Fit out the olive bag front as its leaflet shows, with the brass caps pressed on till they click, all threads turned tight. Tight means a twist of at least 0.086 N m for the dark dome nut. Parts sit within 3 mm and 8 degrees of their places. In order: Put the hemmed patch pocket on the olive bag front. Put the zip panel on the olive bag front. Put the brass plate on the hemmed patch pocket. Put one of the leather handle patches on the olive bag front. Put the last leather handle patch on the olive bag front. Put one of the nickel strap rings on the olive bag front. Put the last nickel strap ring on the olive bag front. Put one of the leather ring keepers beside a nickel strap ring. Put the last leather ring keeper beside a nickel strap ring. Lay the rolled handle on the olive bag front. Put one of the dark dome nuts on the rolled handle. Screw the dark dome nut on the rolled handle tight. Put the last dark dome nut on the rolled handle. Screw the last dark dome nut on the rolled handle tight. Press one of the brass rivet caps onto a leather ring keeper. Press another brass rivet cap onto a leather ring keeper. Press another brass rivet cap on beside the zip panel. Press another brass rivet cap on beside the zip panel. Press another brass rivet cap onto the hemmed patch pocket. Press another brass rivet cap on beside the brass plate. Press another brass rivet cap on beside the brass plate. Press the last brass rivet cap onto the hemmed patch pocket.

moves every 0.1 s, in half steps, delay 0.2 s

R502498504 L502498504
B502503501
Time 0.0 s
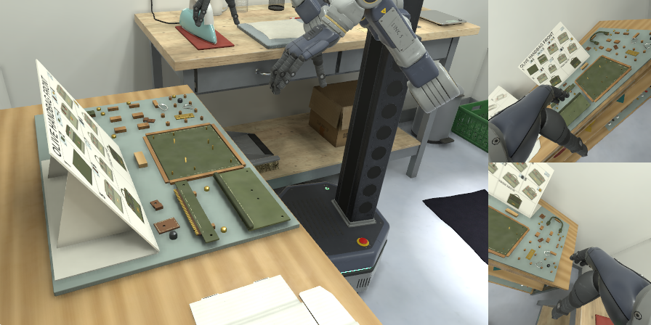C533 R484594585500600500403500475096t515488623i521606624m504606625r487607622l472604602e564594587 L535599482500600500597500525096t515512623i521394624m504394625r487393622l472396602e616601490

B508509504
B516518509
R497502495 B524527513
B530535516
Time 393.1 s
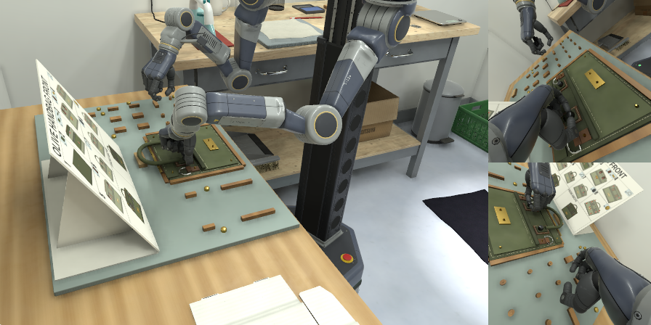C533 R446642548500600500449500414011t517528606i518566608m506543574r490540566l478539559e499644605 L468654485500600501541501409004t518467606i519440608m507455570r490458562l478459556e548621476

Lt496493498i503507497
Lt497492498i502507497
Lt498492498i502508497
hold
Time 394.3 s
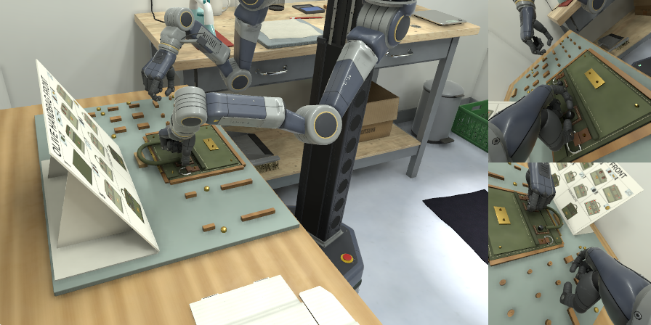C533 R446642548500600500449500414011t517528606i518566608m506543574r490540566l478539559e499644605 L468655484500600501541501409007t512468606i524437608m507455570r490458562l478459556e548621476

Lt502496499i499506499
Lt501493498i501508498
Lt499494498i501507498
hold
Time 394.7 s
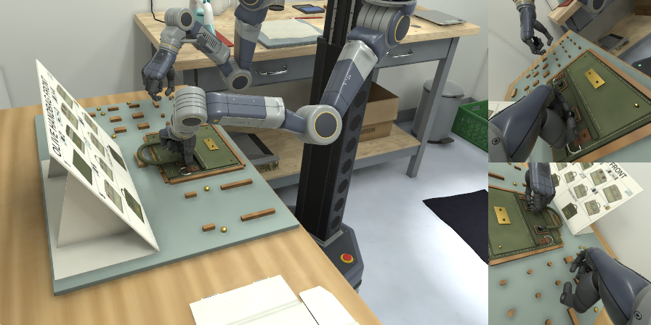C533 R446642548500600500449500414011t517528606i518566608m506543574r490540566l478539559e499644605 L468655484500600501541501409006t519468606i518439608m507455570r490458562l478459556e548621476

Lt498495498i502506498
Lt497494498i503506498
Lt496494498i503506498
Lt496493498i503507497
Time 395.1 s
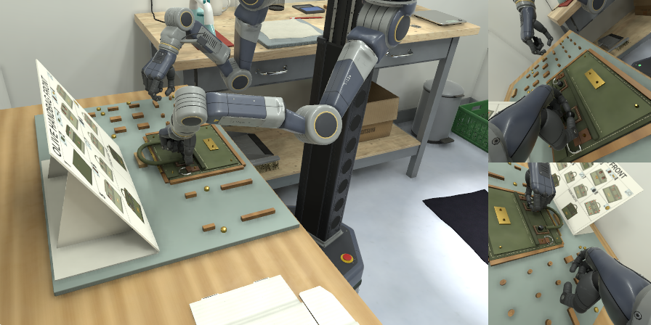C533 R446642548500600500449500414011t517528606i518566608m506543574r490540566l478539559e499644605 L468654485500600501541501409004t518467606i519440608m507455570r490458562l478459556e548621476

Lt497493498i503507497
Lt498492498i502508497
Lt499492498
Lt497499500i501502500
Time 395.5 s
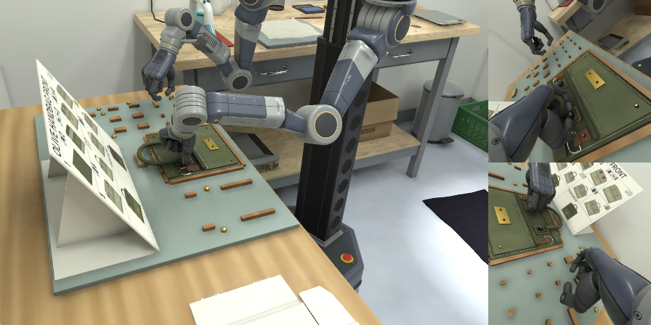C533 R446642548500600500449500414011t517528606i518566608m506543574r490540566l478539559e499644605 L468654485500600501541501409002t512466606i525441608m507455570r490458562l478459556e548621476

Lt496501500i502499500
Lt497502499i503497499
Lt500503499i501496499
Lt506503500i496495500
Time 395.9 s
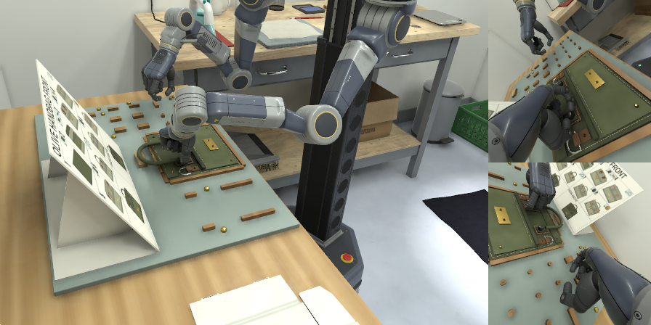C533 R446642548500600500449500414011t517528606i518566608m506543574r490540566l478539559e499644605 L469654484500600501541501409001t507465606i528442608m507455570r490458562l478459556e548621476

Lt510504500i491496500
Lt511503500i490497500
Lt507500500i493501500
Lt503497499i497505499
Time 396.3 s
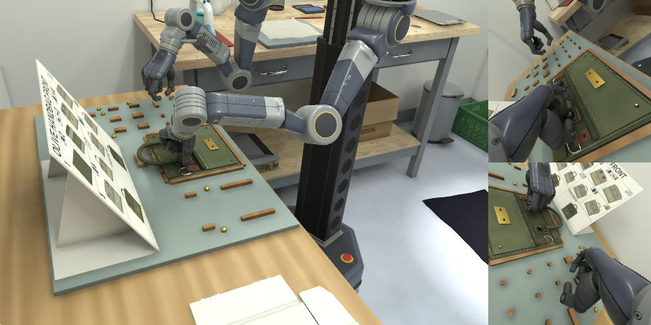C533 R446642548500600500449500414011t517528606i518566608m506543574r490540566l478539559e499644605 L468655484500600501541501409008t514469606i523436608m507455570r490458562l478459556e548621476

Lt501494499i500508498
Lt499494499i501508498
hold
Lt498495498i502506498
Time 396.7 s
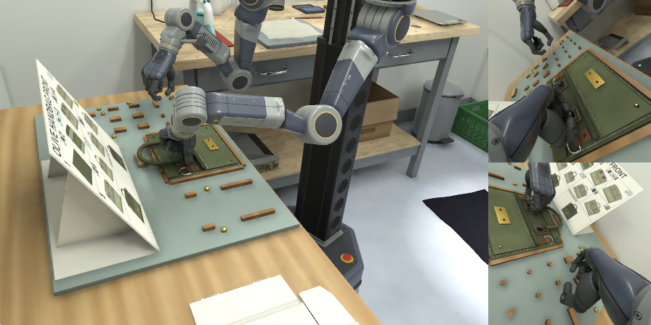C533 R446642548500600500449500414011t517528606i518566608m506543574r490540566l478539559e499644605 L468655484500600501541501409005t519467606i518440608m507455570r490458562l478459556e548621476

Lt498494498
Lt497494498i504506498
Lt496493498
Lt496493498i503507497
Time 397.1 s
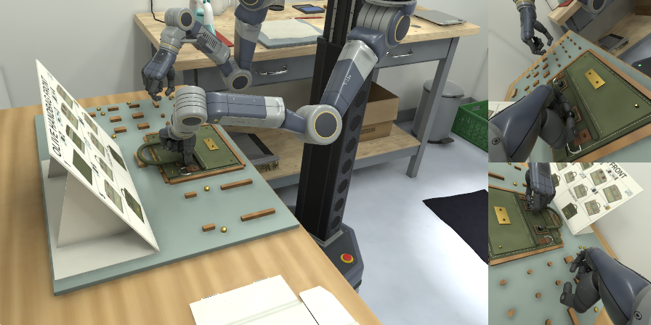C533 R446642548500600500449500414011t517528606i518566608m506543574r490540566l478539559e499644605 L468654485500600501541501409004t517467606i519440608m507455570r490458562l478459556e548620476

Lt497493498i502507497
Lt498492498i501508497
Lt497498499i502503499
Lt496500500i502500500
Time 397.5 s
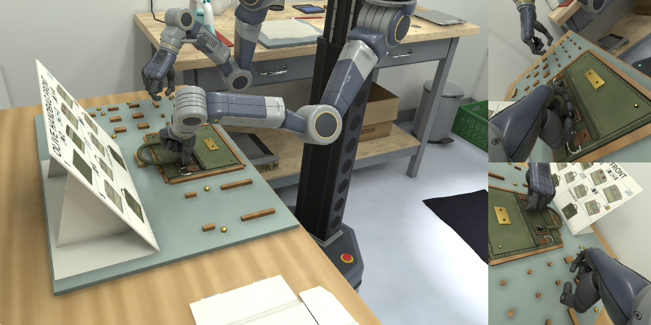C533 R446642548500600500449500414011t517528606i518566608m506543574r490540566l478539559e499644605 L469654484500600501541501409002t512465607i526442608m507455570r490458562l478459556e548620476

Lt496502499i503497499
Lt498502500i502497500
Lt503503500i497496500
Lt508503500i492496500
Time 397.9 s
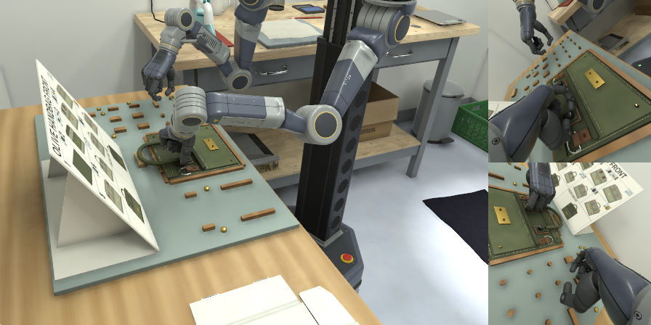C533 R446642548500600500449500414011t517528606i518566608m506543574r490540566l478539559e499644605 L468655484500600501541501409003t507466606i529441608m507455570r490458562l478459556e548621476

Lt511503500i489496500
Lt509501500i492499500
Lt505498499i496503499
Lt502495499i500507499
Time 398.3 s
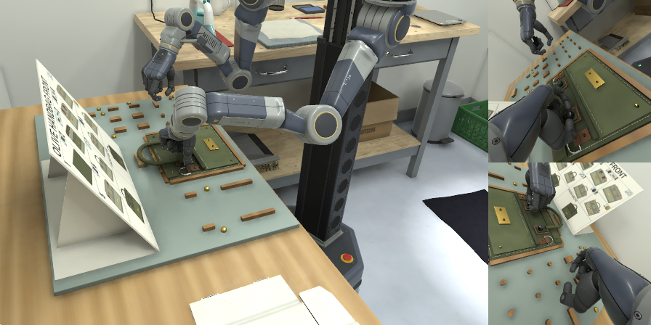C533 R446642548500600500449500414011t517528606i518566608m506543574r490540566l478539559e499644605 L468655484500600501541501409008t516469606i520436608m507455570r490458562l478459556e548621476

Lt500493498i501508498
Lt499494499i501507498
Lt498495499i501506498
Li502506497
Lt497494497i503506497
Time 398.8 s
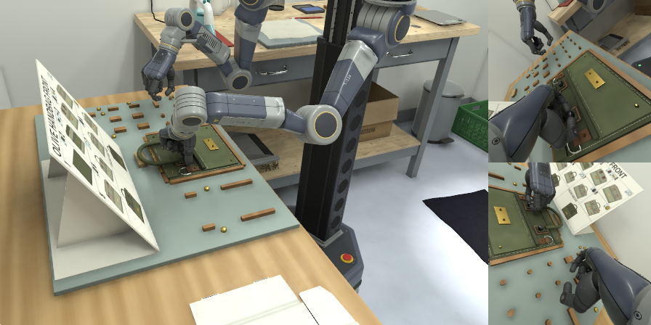C533 R446642548500600500449500414011t517528606i518566608m506543574r490540566l478539559e499644605 L468654485500600501541501409004t518467606i518440608m507455570r490458562l478459556e548621476

Lt496494497i504507497
Lt496493498
Lt496493498i503508497
Lt497492498
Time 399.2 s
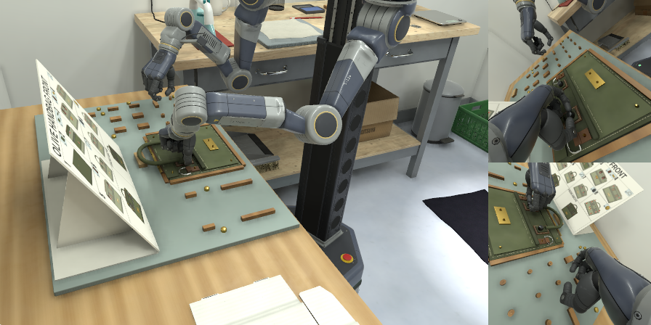C533 R446642548500600500449500414011t517528606i518566608m506543574r490540566l478539559e499644605 L468654484500600501541501409004t515466606i522440608m507455570r490458562l478459556e548620476

hold
Lt496499500i502501500
Lt495502500i503499500
Li503498500
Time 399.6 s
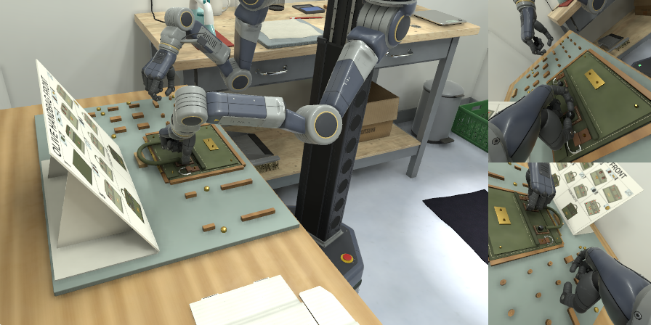C533 R446642548500600500449500414011t517528606i518566608m506543574r490540566l478539559e499644605 L469654484500600501541501409001t510465607i526442608m507455570r490458562l478459556e548621476

L503498501t501503500i500496500
Lt507503499i494495499
Lt511503499i490495499
Lt510502500i490497500
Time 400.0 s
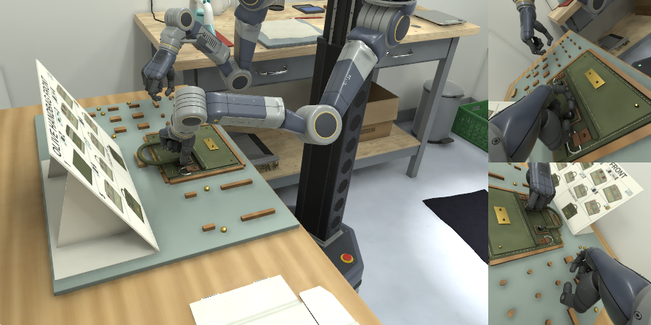C533 R446642548500600500449500414011t517528606i518566608m506543574r490540566l478539559e499644605 L468654485500600501541501409005t507467607i529439608m507455570r490458562l478459556e548621476

Lt506500500i494501500
Lt503496499i499506499
Lt501494498i501509498
Lt499494498i501508498
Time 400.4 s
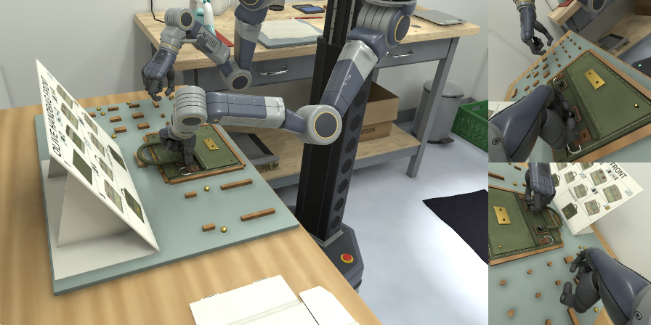C533 R446642548500600500449500414011t517528606i518566608m506543574r490540566l478539559e499644605 L468654485500600501541501409008t519469606i518437608m507455570r490458562l478459556e548621476

Lt499495499
Lt498494499i502506498
Lt498494498
Lt496494498i503506497
Lt496493498i504507498
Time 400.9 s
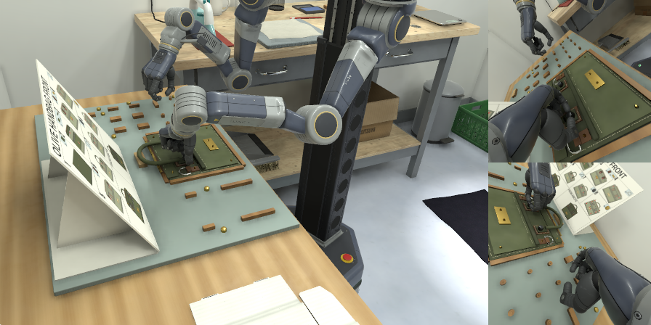C533 R446642548500600500449500414011t517528606i518566608m506543574r490540566l478539559e499644605 L469654485500600501541501409005t518467606i518440608m507455570r490458562l478459556e548620476

Lt496493498
Lt497492498i503508497
hold
Lt496498499i502502499
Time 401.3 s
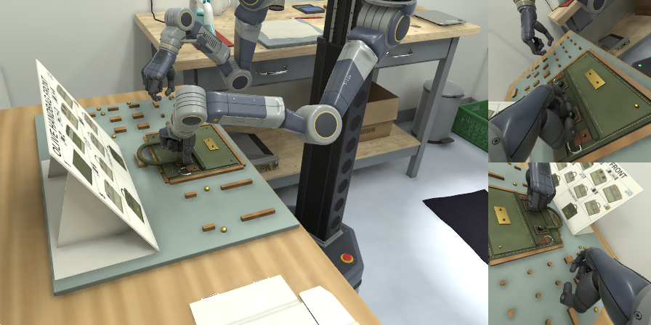C533 R446642548500600500449500414011t517528606i518566608m506543574r490540566l478539559e499644605 L468654485500600501541501409003t514466607i524441609m507455570r490458562l478459556e548620476

Lt495501499i502499499
Lt495502500i502497500
Lt499503500i501496500
Lt505503500i497495500
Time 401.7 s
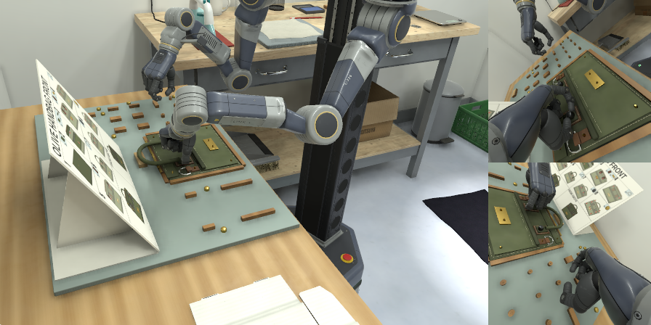C533 R446642548500600500449500414011t517528606i518566608m506543574r490540566l478539559e499644605 L469654484500600501541501409000t509464606i528443608m507455570r490458562l478459556e548621476

Lt510503500i492495500
Lt511503500i489497500
Lt508501500i492500500
Lt504498499i497504499
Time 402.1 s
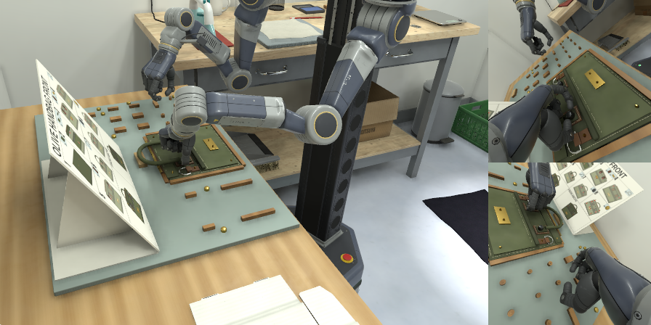C533 R446642548500600500449500414011t517528606i518566608m506543574r490540566l478539559e499644605 L468654485500600501541501409007t512468606i525437608m507455570r490458562l478459556e548621476

Lt501495499i500508499
Lt500493498i501508498
Lt499494499
Lt498494499i502506498
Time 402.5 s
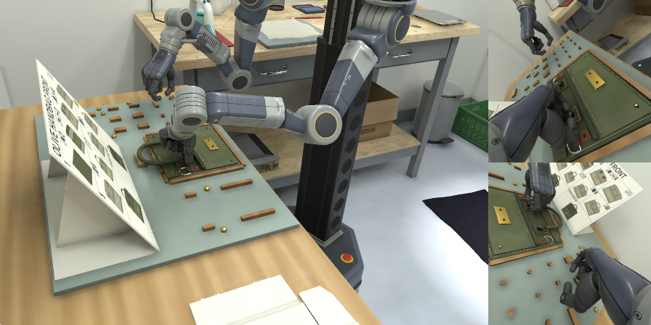C533 R446642548500600500449500414011t517528606i518566608m506543574r490540566l478539559e499644605 L468654485500600501541501409006t519468606i518439608m507455570r490458562l478459556e548621476

Lt497494498
Lt496494497i503506497
Lt496494497i503507497
Lt496493498i503507497
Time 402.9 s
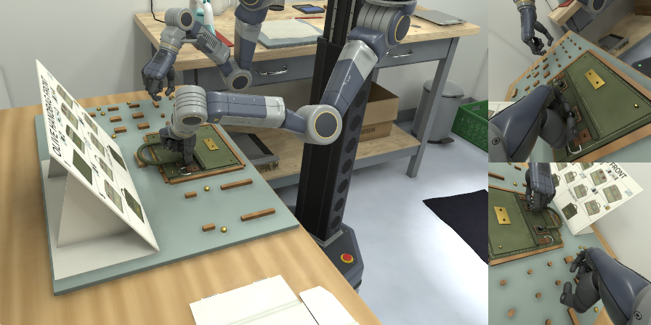C533 R446642548500600500449500414011t517528606i518566608m506543574r490540566l478539559e499644605 L469654485500600501541501409004t517467607i519440609m507455570r490458562l478459556e548620476

Li503508497
Lt498492498
Lt498492498
Lt496499499i502501499
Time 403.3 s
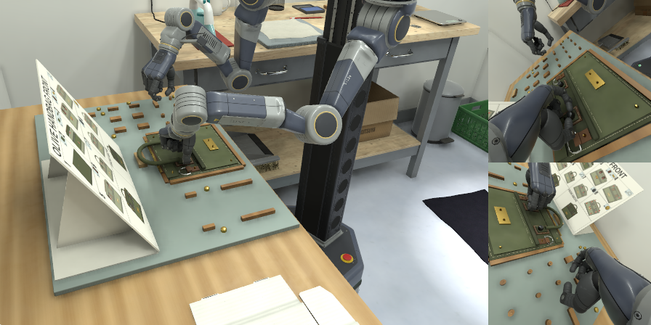C533 R446642548500600500449500414011t517528606i518566608m506543574r490540566l478539559e499644605 L469654485500600501541501409002t512466607i525442608m507455570r490458562l478459556e548620476

Lt495501499i503498499
Lt497502500
Lt502503500i499495500
Lt507504500i493495500
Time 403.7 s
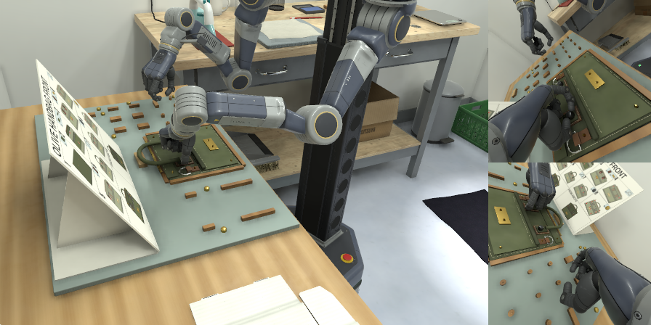C533 R446642548500600500449500414011t517528606i518566608m506543574r490540566l478539559e499644605 L469654484500600501541501409001t508464606i528443608m507455570r490458562l478459556e548621476

Lt511504500i490496501
Lt510502500i491498500
Lt506499500i495502500
Lt502496499i499506499
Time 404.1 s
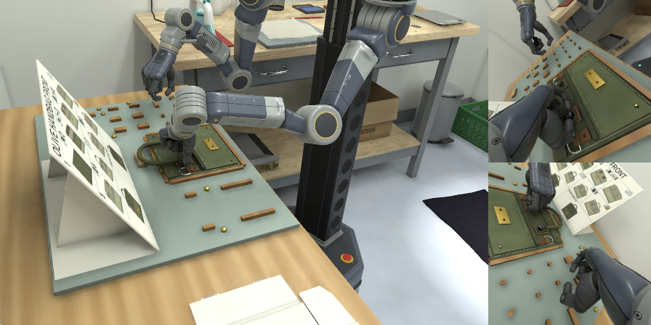C533 R446642548500600500449500414011t517528606i518566608m506543574r490540566l478539559e499644605 L468654485500600501541501409008t514469606i523437608m507455570r490458562l478459556e548621476

Lt500493498i501509498
Lt498494498
hold
Lt498494498i502506498
Lt497494498i503506497
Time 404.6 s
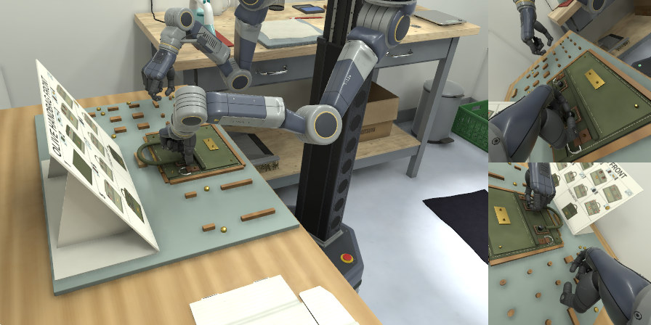C533 R446642548500600500449500414011t517528606i518566608m506543574r490540566l478539559e499644605 L468654485500600501541501409005t519467606i518440608m507455570r490458562l478459556e548621476

Lt496494498i503507497
Lt495493498i503507497
Li503508497
Lt497492498
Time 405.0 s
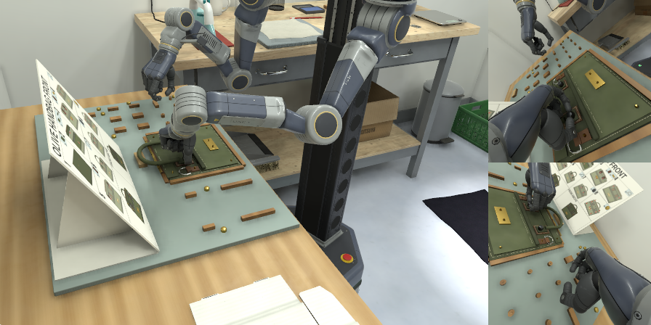C533 R446642548500600500449500414011t517528606i518566608m506543574r490540566l478539559e499644605 L468654485500600501541501409004t515466606i521440608m507455570r490458562l478459556e548620476

hold
Lt496498500i501502500
Lt495501499i503499499
Lt496502499i503498499
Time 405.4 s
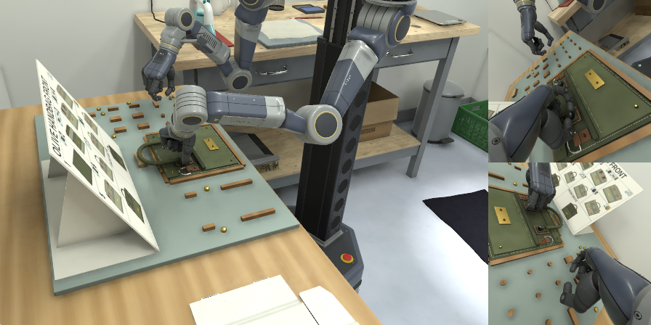C533 R446642548500600500449500414011t517528606i518566608m506543574r490540566l478539559e499644605 L469654485500600501541501409001t510465607i526442608m507455570r490458562l478459556e548620476

Lt500503500i501496500
Lt506503500i496495500
Lt511503500i491495500
Lt511503500i490497500
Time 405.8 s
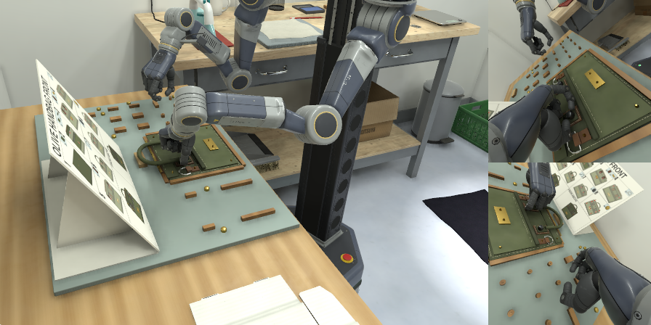C533 R446642548500600500449500414011t517528606i518566608m506543574r490540566l478539559e499644605 L468654484500600501541501409004t507467606i529440608m507455570r490458562l478459556e548621476

Lt507500500i493500500
Lt503497499i497505499
Lt500494498i500508498
Lt499494498i501508498
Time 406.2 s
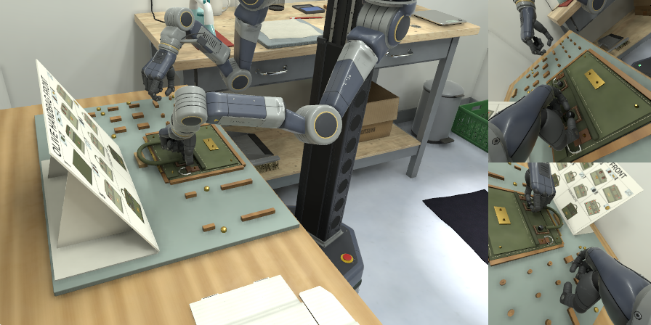C533 R446642548500600500449500414011t517528606i518566608m506543574r490540566l478539559e499644605 L468654485500600501541501409008t519469606i518436608m507455570r490458562l478459556e548621476

hold
Lt498494498i502506498
Lt497494498
Lt496494498i503506498
Lt496493498i504507498
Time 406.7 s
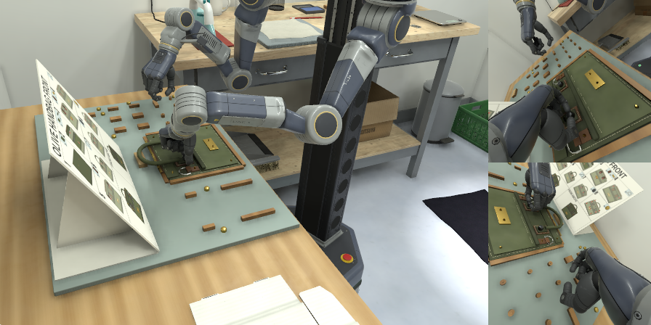C533 R446642548500600500449500414011t517528606i518566608m506543574r490540566l478539559e499644605 L469654485500600501541501409005t518467606i519440608m507455570r490458562l478459556e548621476

Lt496493498
Lt497492498i502508497
Li501507497
Lt496498499i502503499
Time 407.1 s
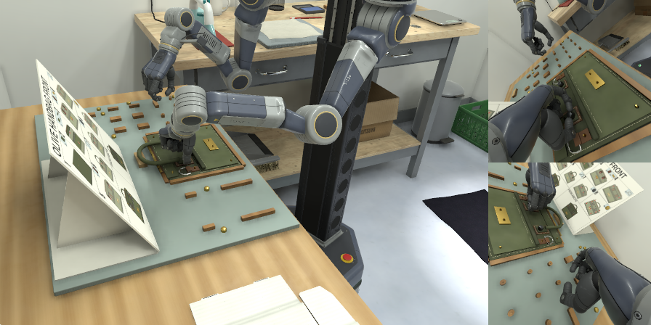C533 R446642548500600500449500414011t517528606i518566608m506543574r490540566l478539559e499644605 L468654485500600501541501409003t513466607i524441609m507455570r490458562l478459556e548620476

Lt496500499i503500499
Lt495502500i502497500
Lt498502500
L503498501t503503500i497495500
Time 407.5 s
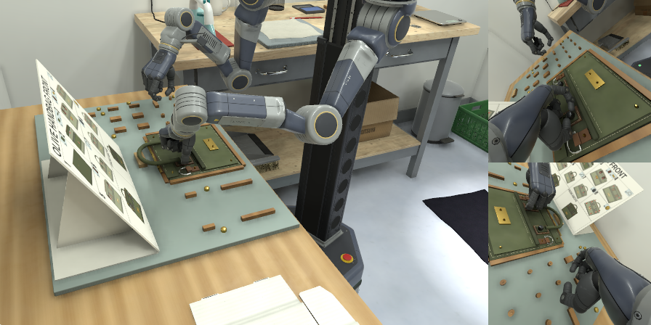C533 R446642548500600500449500414011t517528606i518566608m506543574r490540566l478539559e499644605 L469654485500600501541501409001t508465606i528443608m507455570r490458562l478459556e548621476

Lt509503500i493495500
Lt512503500i490496500
Li492499500
Lt505499499i496503499
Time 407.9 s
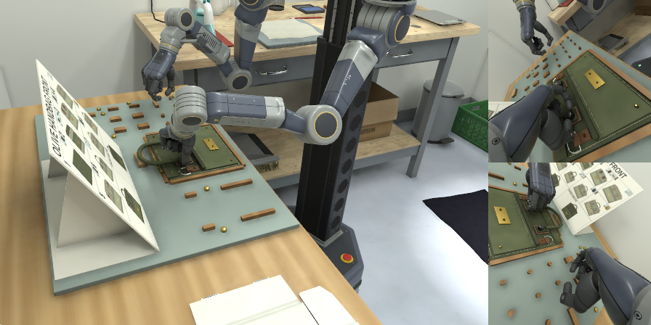C533 R446642548500600500449500414011t517528606i518566608m506543574r490540566l478539559e499644605 L469654485500600501541501409007t512468606i524437608m507455570r490458562l478459556e548621476

Lt501495499i499507499
Lt500493498i501509498
Lt499494499
Lt498495499
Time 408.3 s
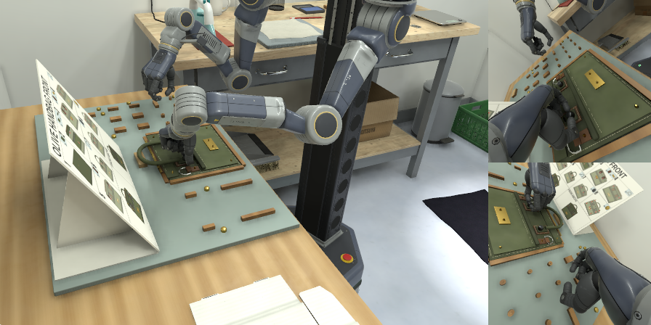C533 R446642548500600500449500414011t517528606i518566608m506543574r490540566l478539559e499644605 L469654485500600501541501409005t519467606i518439608m507455570r490458562l478459556e548621476

Lt497494498i502506497
Li503506497
Lt496494497i504507497
Lt496493498
Lt496492498i503508498
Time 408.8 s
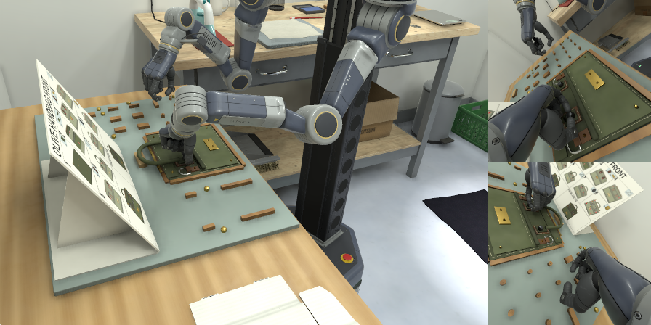C533 R446642548500600500449500414011t517528606i518566608m506543574r490540566l478539559e499644605 L469654485500600501541501409004t517467607i519440608m507455570r490458562l478459556e548620476

Lt497492498
hold
Lt496499499i502501499
Lt495501499i503498499
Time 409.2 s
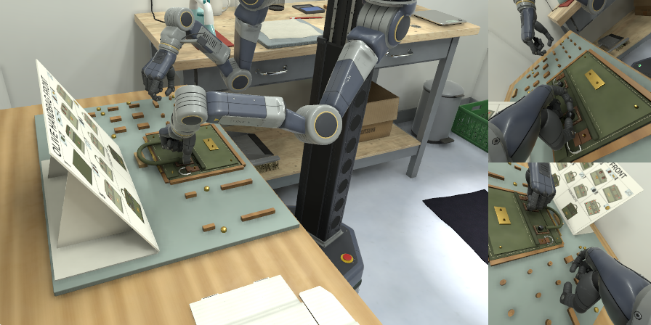C533 R446642548500600500449500414011t517528606i518566608m506543574r490540566l478539559e499644605 L469654485500600501541501409002t512466607i526442609m507455570r490458562l478459556e548620476

Lt496502499i503497499
Lt501503500i500496500
Lt506503500i494495500
Lt511503500i490496500
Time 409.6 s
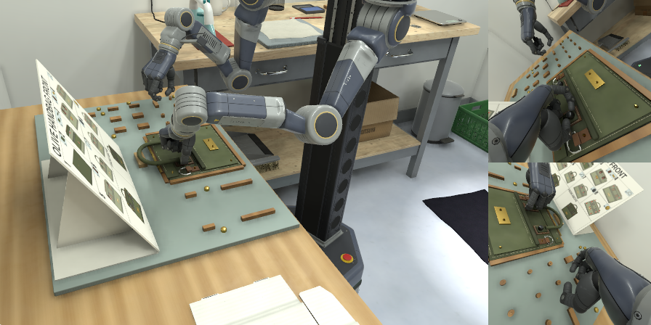C533 R446642548500600500449500414011t517528606i518566608m506543574r490540566l478539559e499644605 L469654484500600501541501409002t507465606i529441608m507455570r490458562l478459556e548621476

Lt510503500i490497500
Lt507500500i495501500
Lt503497499i499505499
Lt501493499i501508498
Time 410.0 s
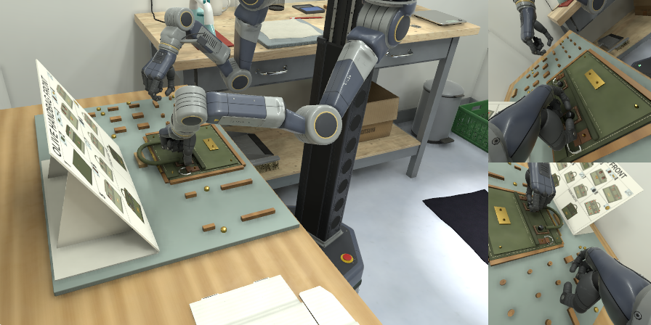C533 R446642548500600500449500414011t517528606i518566608m506543574r490540566l478539559e499644605 L469654485500600501541501409008t517469606i520436608m507455570r490458562l478459556e548621476

Lt499494499i501508498
hold
Lt497495498i501506498
Lt497494497i502506497
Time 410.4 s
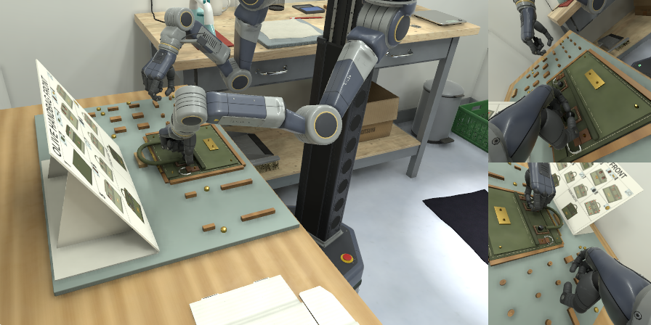C533 R446642548500600500449500414011t517528606i518566608m506543574r490540566l478539559e499644605 L469654485500600501541501409005t519467606i519440608m507455570r490458562l478459556e548621476

Lt496494497i503506497
Lt496493497i504507497
Lt496493498
Lt497492498i502508497
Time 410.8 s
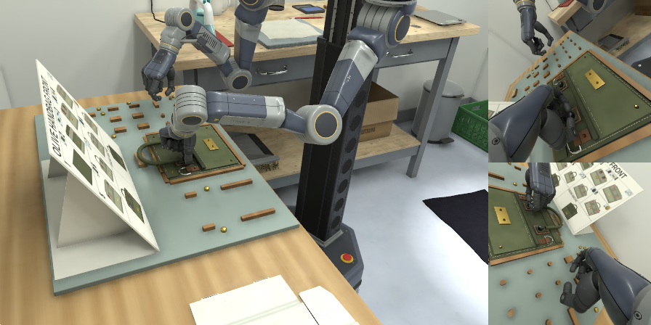C533 R446642548500600500449500414011t517528606i518566608m506543574r490540566l478539559e499644605 L469654485500600501541501409004t517467606i520440608m507455570r490458562l478459556e548620476

Lt498492498
Lt496498500i502502500
Lt495500500i503499500
Lt495502499i503497499
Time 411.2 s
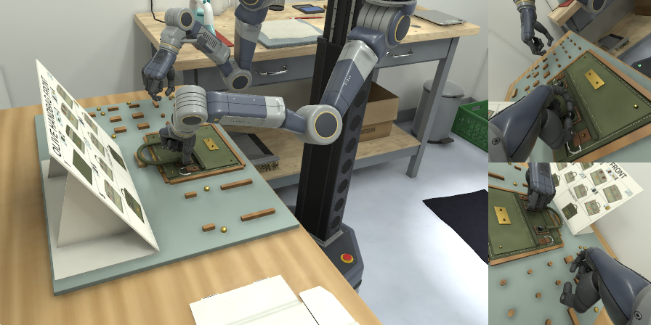C533 R446642548500600500449500414011t517528606i518566608m506543574r490540566l478539559e499644605 L469654485500600501541501409002t512465607i526442608m507455570r490458562l478459556e548621476

Lt499503499i502496499
L503496501t504503500i496495500
L503496501t510503500i492496500
Lt511503500i489497500
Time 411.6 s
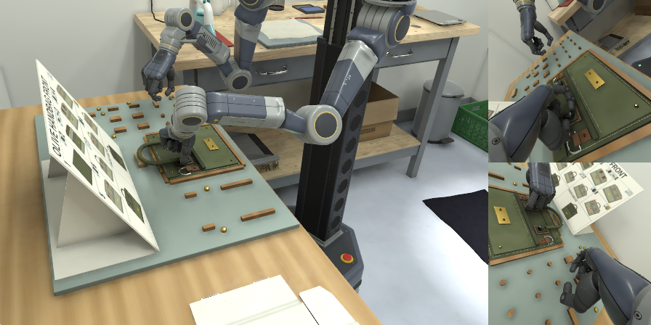C533 R446642548500600500449500414011t517528606i518566608m506543574r490540566l478539559e499644605 L468654484500600501541501409004t507466606i529440607m507455570r490458562l478459556e548621476

Lt508501500i492500500
Lt504498499i497504499
Lt501494499i500507499
Lt500493498i501508498
